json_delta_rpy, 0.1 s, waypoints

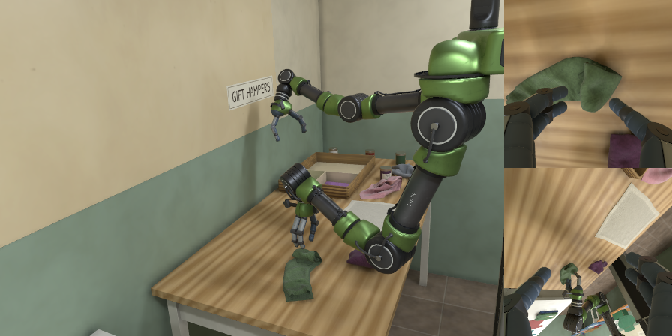R 714 -334 1133, -42 22 -88, -76 -61 21, 100, tips 0 -59 146, 12 57 147, -12 58 147. L 502 51 864, 3 13 -99, -16 -98 -13, 55, tips 0 37 145, 12 -35 146, -12 -36 146. Base. Camera 20 1164 1500, 49 -82 -29, -87 -49 -8

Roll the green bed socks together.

{"right": {"position": {"x": -0.1, "y": -0.4, "z": -0.1}, "thumb": {"thumb_x": 0.0, "thumb_y": -0.4, "thumb_z": -0.2}, "index": {"index_x": 0.0, "index_y": 0.4, "index_z": -0.1}, "middle": {"middle_x": 0.0, "middle_y": 0.4, "middle_z": -0.1}}, "left": {"position": {"x": -3.5, "y": -21.1, "z": 1.3}, "rotation": {"roll": -3.1, "pitch": 0.3, "yaw": 0.0}, "thumb": {"thumb_x": 0.0, "thumb_y": -0.3, "thumb_z": 0.0}, "index": {"index_x": 0.0, "index_y": -0.4, "index_z": 0.0}, "middle": {"middle_x": 0.0, "middle_y": -0.4, "middle_z": 0.0}}, "base": {"forward": -0.6, "left": 0.1, "turn_left": 0.0}}
